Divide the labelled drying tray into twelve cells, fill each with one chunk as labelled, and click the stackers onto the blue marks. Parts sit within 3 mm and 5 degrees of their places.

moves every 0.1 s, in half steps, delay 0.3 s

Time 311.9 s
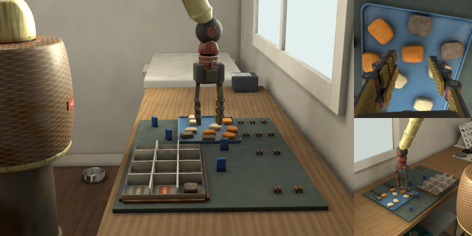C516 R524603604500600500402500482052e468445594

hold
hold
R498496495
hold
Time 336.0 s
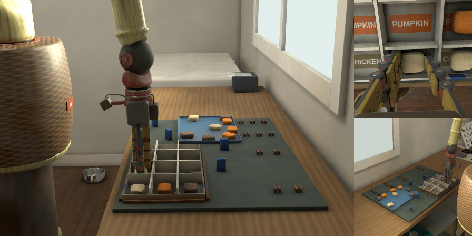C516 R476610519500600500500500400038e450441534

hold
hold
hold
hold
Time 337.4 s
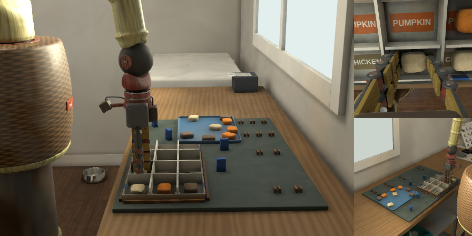C516 R476611519501600500500500400045e451442534

R566478579500474500500
R573492584500474500500
R570500585500472500500
R568498584502472501500
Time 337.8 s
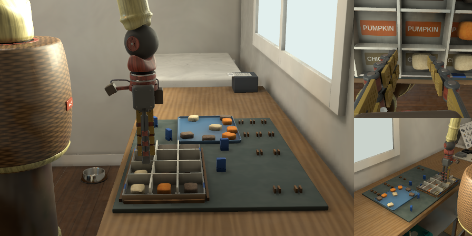C516 R481600526501600499508499400052e450433542

R568496584503472499500
R568496584501472498500
R568498584501472498500
R570498585503474499500
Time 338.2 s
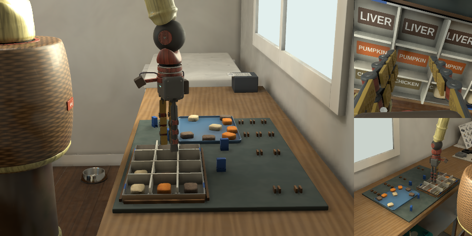C516 R497600544500600499528499404053e457435555

R568498584503474499500
R569496582501472498500
R569498582501472498500
R569498582503474499500
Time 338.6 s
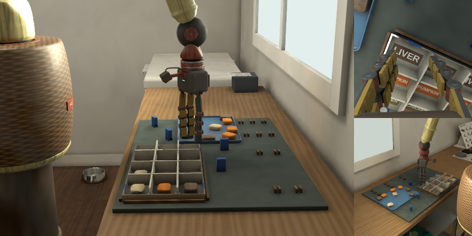C516 R512600562500600499547499412053e464438568

R567498581503472499500
R567498577501474498500
R552506560501480498500
R534514541503488499500
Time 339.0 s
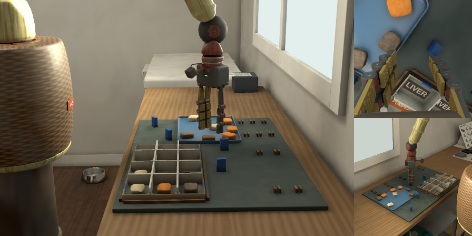C516 R527600580500600499563499423053e469444579

R515510520503494499500
hold
hold
hold
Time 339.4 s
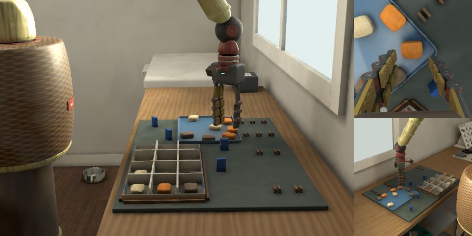C516 R539602594500600499574499433053e473451587

hold
hold
R500498496
hold
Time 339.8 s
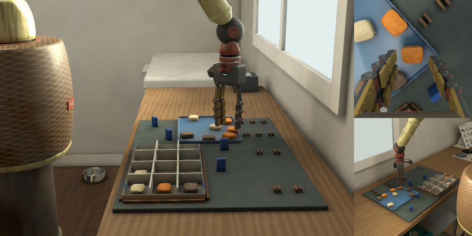C516 R540602594501600500575500434053e474451588

hold
R497496497
hold
hold
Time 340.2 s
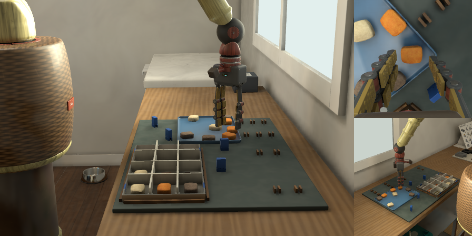C516 R540602594501600500575500434053e474452588

R497514503
R498530506
R497534503
R500524500501498498485
R498512499
